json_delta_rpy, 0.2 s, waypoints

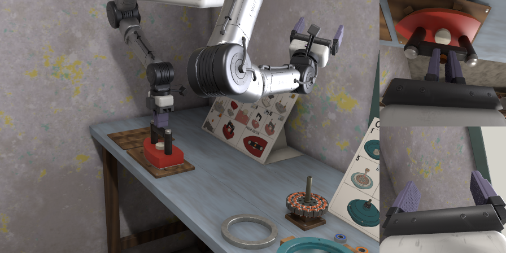R 230 -275 514, 76 17 62, 30 -95 -12, 94. L 92 226 151, 0 0 -100, -22 -98 0, 14. Base. Camera -880 -968 696, 64 69 -34, 74 -68 1

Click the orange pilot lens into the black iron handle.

{"right": {"position": {"x": 0.0, "y": -0.1, "z": -0.1}}, "left": {"position": {"x": -0.7, "y": -0.7, "z": -6.0}, "rotation": {"roll": 0.0, "pitch": -0.2, "yaw": -0.1}, "grip": 0.08}, "base": {"forward": 0.0, "left": -0.1, "turn_left": 0.0}}
